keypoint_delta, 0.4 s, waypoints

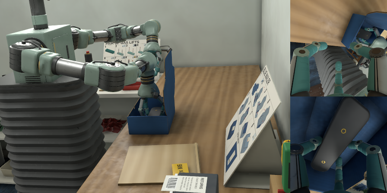R -25 545 1432, 0 100 0, -98 0 18, 61, tips 0 -51 147, 26 18 145, -29 18 146. L 2 411 1697, -7 87 -50, 65 -34 -68, 62, tips 0 39 147, 34 -19 147, -33 -19 147. Base. Camera 583, -3 30 95, 100 9 0

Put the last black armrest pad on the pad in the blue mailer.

R500499500504500499495500500t500499500i501501500m499501500 L500500501503498496497502502t500500500i500500500m500500500 B500500500
